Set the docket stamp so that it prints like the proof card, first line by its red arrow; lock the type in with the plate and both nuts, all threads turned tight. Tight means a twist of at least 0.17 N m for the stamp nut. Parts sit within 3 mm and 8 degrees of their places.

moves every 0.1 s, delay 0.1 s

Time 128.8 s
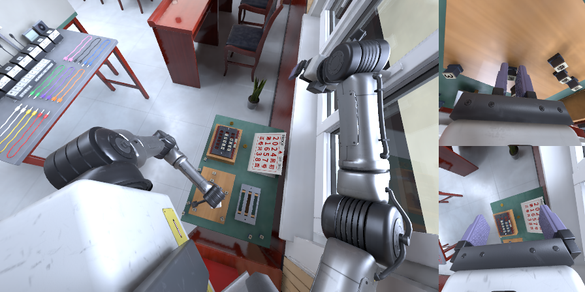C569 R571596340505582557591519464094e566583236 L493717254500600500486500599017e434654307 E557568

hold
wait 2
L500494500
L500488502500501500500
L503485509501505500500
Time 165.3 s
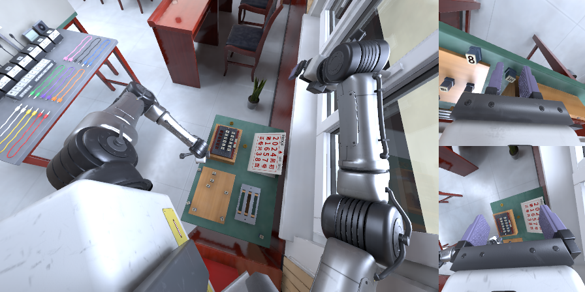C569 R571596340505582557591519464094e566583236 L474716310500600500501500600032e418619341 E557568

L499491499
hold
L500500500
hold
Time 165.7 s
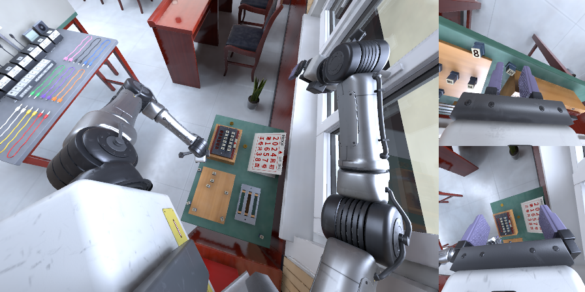C569 R571596340505582557591519464094e566583236 L474712310500600500501500600032e417617342 E557568

hold
L500503500
L501507500e504502500
L501512500500499500500e505504499
L501514500
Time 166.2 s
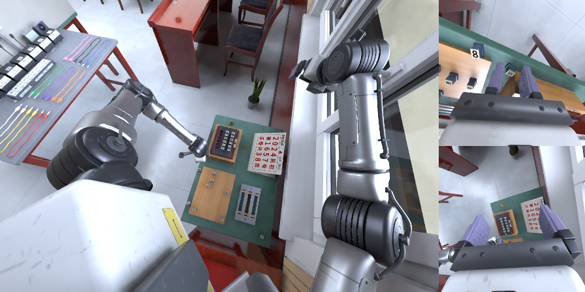C569 R571596340505582557591519464094e566583236 L474714310500600500501500600032e418617342 E557568

L500512500
L499508500
L499504500
L500502500
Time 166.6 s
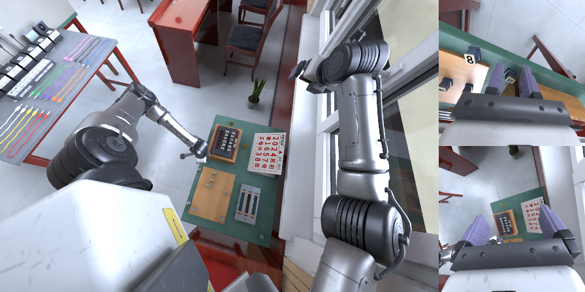C568 R572592347505582557591519464094e567579243 L475714317500600500501500600032e420615348 E557568

hold
hold
L500500500500500499476
hold
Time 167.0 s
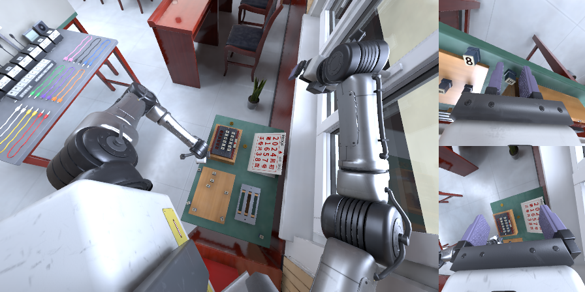C568 R572592347505582557591519464094e567579243 L475715317500600500501500600032e421616348 E557568

L500500500500500500500
hold
hold
hold
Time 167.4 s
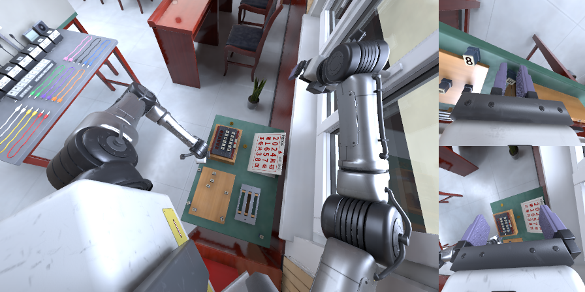C568 R572592347505582557591519464094e567579243 L475715317500600500501500600021e420616348 E557568

hold
hold
L500500500500500500512
hold
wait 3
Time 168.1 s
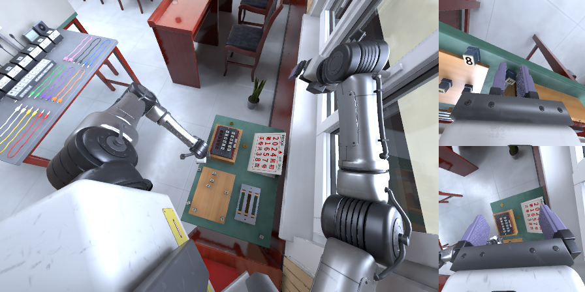C568 R572592347505582557591519464094e567579243 L475715317500600500501500600028e420616348 E557568

hold
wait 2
L500493500
L500487500
L500484501
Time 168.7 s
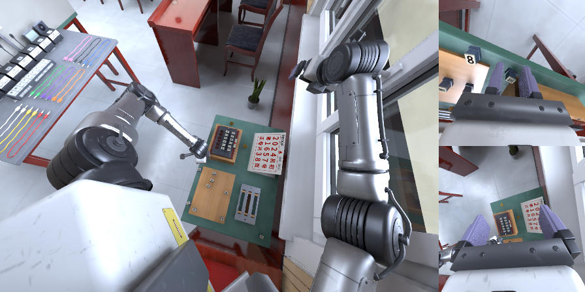C568 R572592346505582557591519464094e567579243 L475713317500600500501500600032e420615348 E557568

L499486500
L500491500
L500496500
hold
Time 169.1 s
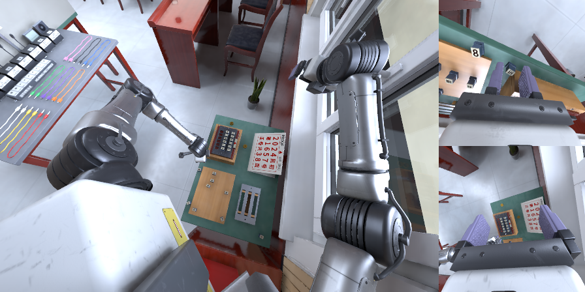C568 R572592347505582557591519464094e567579243 L475708317500600500501500600032e419612350 E557568

L500500500
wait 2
L500503500
L500507500
L500512500
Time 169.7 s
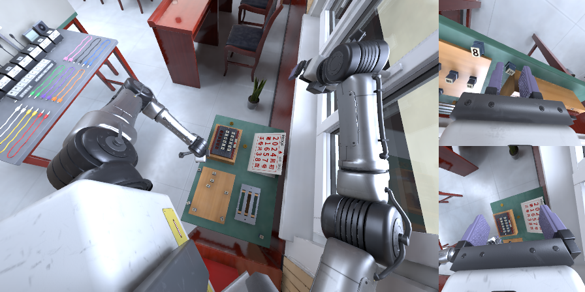C568 R572592347505582557591519464094e567579243 L475708317500600500501500600032e419612350 E557568

L500514500
L500513500
L500509500500499500500
L500504500
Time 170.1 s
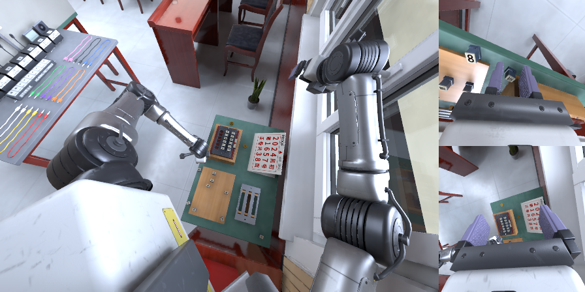C568 R572592346505582557591519464094e567579243 L475714317500600500501500600032e420615348 E557568

L500501500
hold
L500500500500500500476
hold
hold
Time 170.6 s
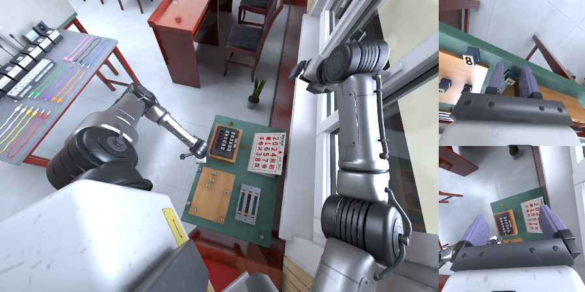C568 R572592347505582557591519464094e567579243 L475715317500600500500500600032e420616348 E557568

hold
hold
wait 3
L500500500500500500512
hold
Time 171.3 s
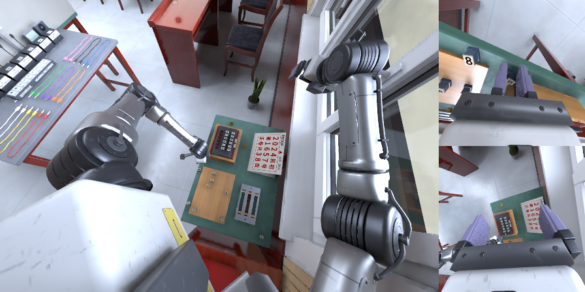C568 R572592347505582557591519464094e567579243 L475715317500600500500500600020e420616348 E557568

hold
hold
hold
hold
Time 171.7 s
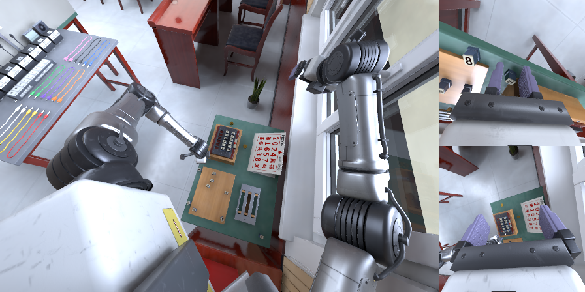C568 R572592347505582557591519464094e567579243 L475715317500600500500500600032e420616348 E557568

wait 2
L500494500
L500487500
L500484501
L500485500
L500491499
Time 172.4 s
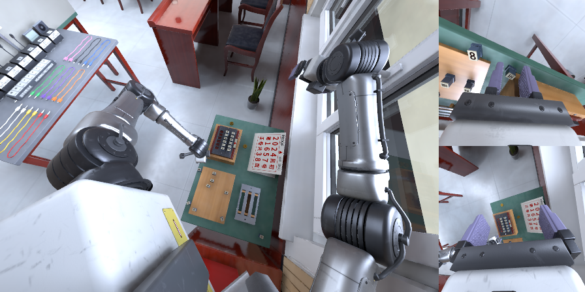C568 R572592347505582557591519464094e567579243 L475711318500600500500500600032e419614349 E557568

hold
hold
L500502500
L500504500
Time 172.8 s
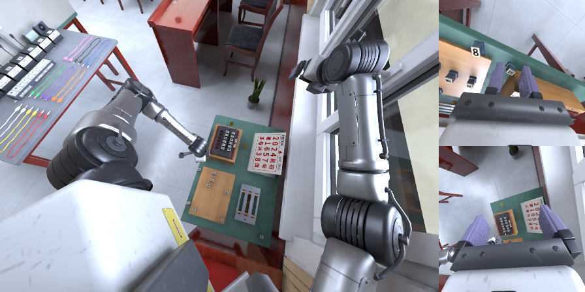C568 R572592347505582557591519464094e567579243 L475708317500600500500500600032e418612350 E557568

L499508500
L499510500
L500509500
L501506500
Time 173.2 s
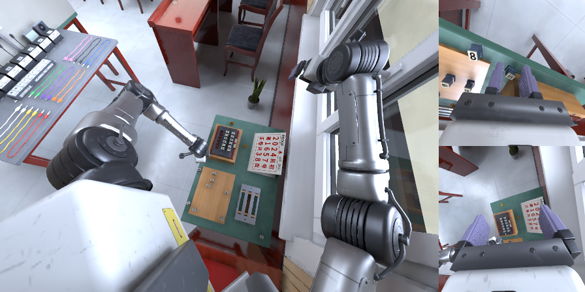C568 R572592346505582557591519464094e567579243 L474712317500600500500500600032e419614349 E557568

hold
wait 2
L500500500500500500476
hold
hold
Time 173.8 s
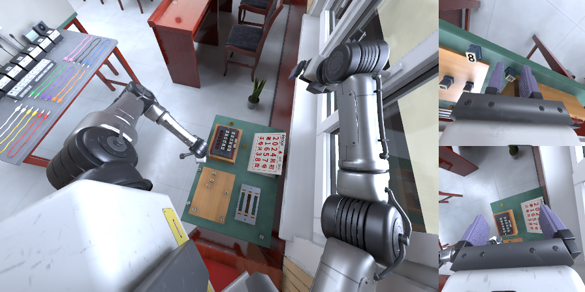C568 R572592347505582557591519464094e567579243 L475713317500600500500500600032e419615348 E557568

hold
hold
hold
hold
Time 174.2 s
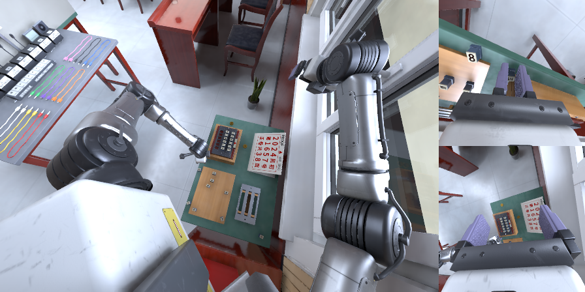C568 R572592346505582557591519464094e567579243 L475713317500600500500500600016e419615348 E557568

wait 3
L500493500
L500483500
L500467501
L500454501500501500500
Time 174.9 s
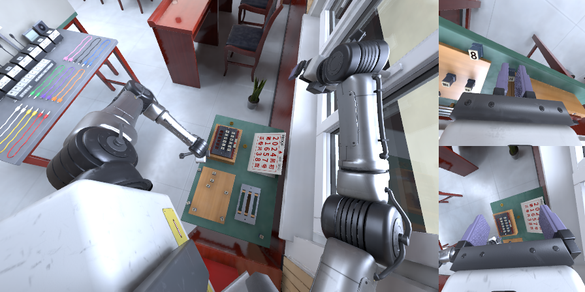C568 R572592346505582557591519464094e567579243 L475709317500600500500500600016e418613349 E557568

L501447502500504500500e491469513
L504449503500509500500
L510463507500521500500
L515479510499534500500
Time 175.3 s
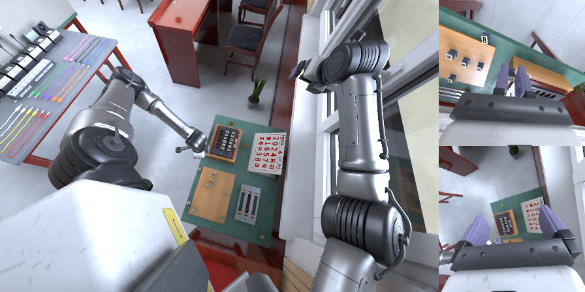C568 R572591347505582557591519464094e567579243 L475690318500600500506500600016e415602354 E557568

L520495514500546500500
L523503516500552500500
L524507517500555500500
L524507517500556500500
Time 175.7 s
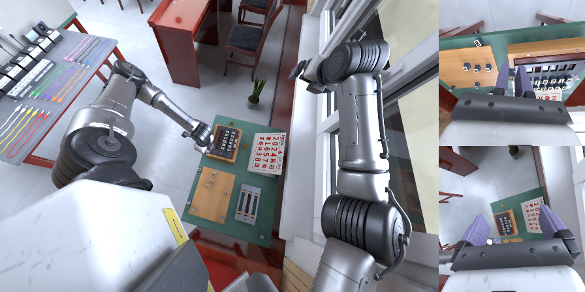C568 R572591347505582557591519464094e567579243 L482685323500600500561500579016e419599356 E557568

L523508517500556500500e523500505
L523509517500554500500e524499505
L520511515500547499500
L515514512500538499500
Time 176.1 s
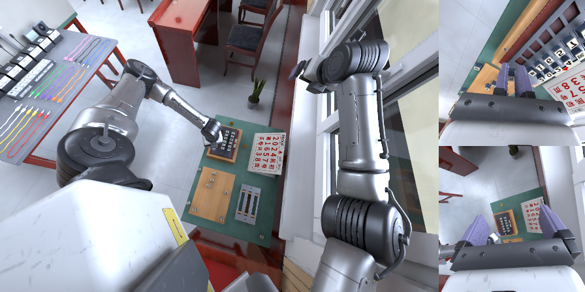C568 R572591347505582557591519464094e567579243 L492689330500600500599500512016e428600358 E557568

L509514507500525500500
L505510504501513500500
L502505501
hold
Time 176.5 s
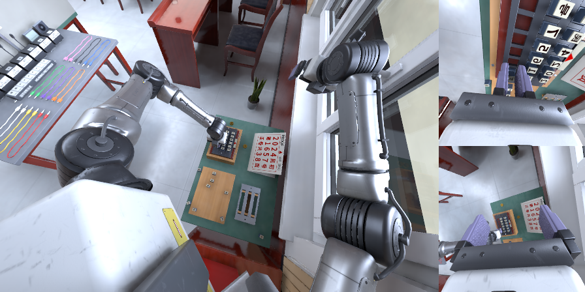C568 R572592347505582557591519464094e567579243 L497693334500600500596500473016e434601358 E557568

L499501500500500500500
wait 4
L499500500
hold
hold
L498500499498500500500
L498501496494500498500
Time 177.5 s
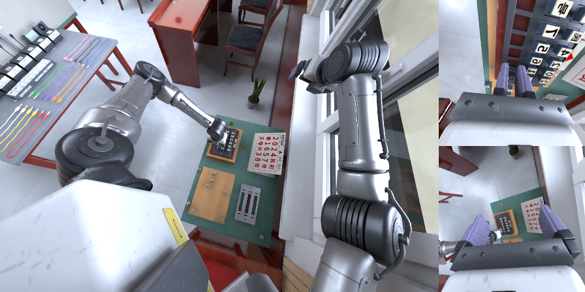C568 R572592347505582557591519464094e567579243 L497694334500600500596500472016e434602358 E557568

L497502494491500497500
L498503494493500498500
L498504495
L498504496
